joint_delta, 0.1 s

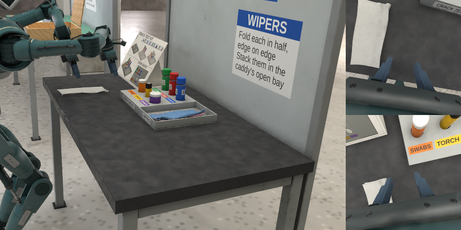R joints 97 33 -92 93 -99 85 -112, 544 -136 992, 27 -3 -96, -14 -99 -1, 50. L joints 112 -4 -100 102 -87 77 -83, 360 -107 992, 28 -3 -96, -14 -99 -1, 50. Torso joints 376. Base. Camera -292 -1924 1500, 53 78 -35, 84 -54 5

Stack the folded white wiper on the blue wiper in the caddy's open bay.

R500500500499500500500500 L500500500499500500500500 B496524500
